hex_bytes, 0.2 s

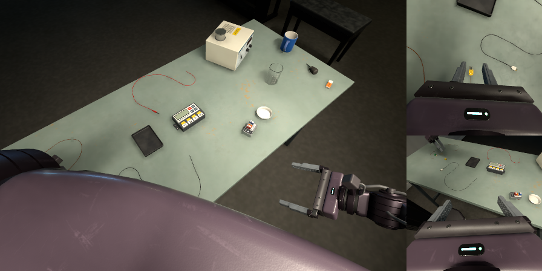R 253 571 163, -73 54 42, 45 -8 89, 110. L -442 743 237, 39 83 40, 77 -4 -64, 38. Base. Camera 1639, 0 87 49, 100 0 0

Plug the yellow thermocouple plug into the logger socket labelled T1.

8008008008008008000006AC7E78918917A87ACA7E800800800
